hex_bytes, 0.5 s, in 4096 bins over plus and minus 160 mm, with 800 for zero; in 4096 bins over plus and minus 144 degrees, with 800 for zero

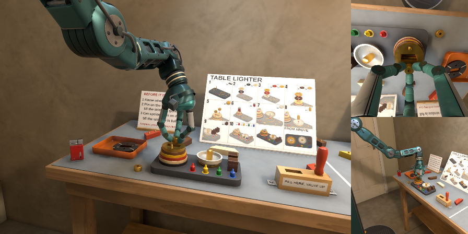R 9 212 622, -5 100 5, -75 -7 65, 17, tips 0 -18 151, 14 8 151, -14 8 151. Base. Camera 300, 1 24 97, 100 -4 0

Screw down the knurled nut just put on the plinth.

7FE7F87FD7F77BEB6BFC78008008008008008008047FE7F2800800800
